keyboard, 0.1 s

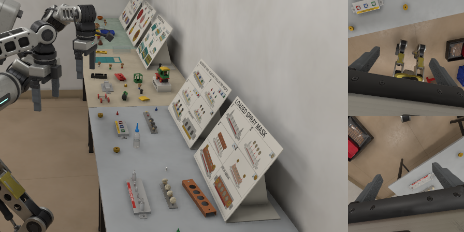R -350 527 1217, 0 100 0, 19 0 98, 110. L -284 526 1507, 0 100 0, -19 0 -98, 110. Base. Camera 864, 3 41 91, 100 -7 0

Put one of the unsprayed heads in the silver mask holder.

-
